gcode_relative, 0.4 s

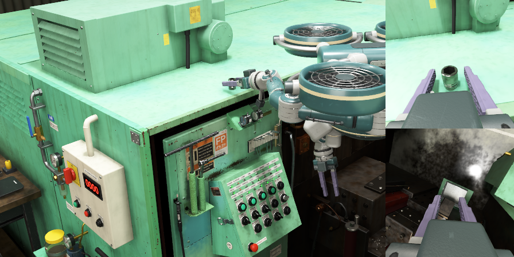R 70 -128 1170, -19 26 -95, 85 -44 -29, 34. L 440 -256 1584, 62 -74 -26, -76 -64 0, 54. Camera 390 1493 2190, 11 -90 -41, -99 -9 -6

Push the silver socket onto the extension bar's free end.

T2 G91 G1 X0.1 Y-0.5 Z0.0 A0.0 B0.0 C0.0 S14.3
